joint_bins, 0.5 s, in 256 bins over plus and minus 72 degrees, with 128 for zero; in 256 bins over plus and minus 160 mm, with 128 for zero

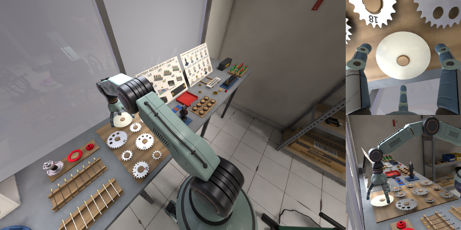R joints 4 54 56 0 63 -47, 646 -46 42, 0 0 -100, 74 68 0, 142, tips 0 -82 147, 71 41 147, -71 41 147. Torso joints 280. Base. Camera 22 149 673, 42 -52 -74, -77 -63 0

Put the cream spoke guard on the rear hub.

128 131 128 129 125 126 255 128 128 128 128 128 128 128 128 128 128 128 128 128
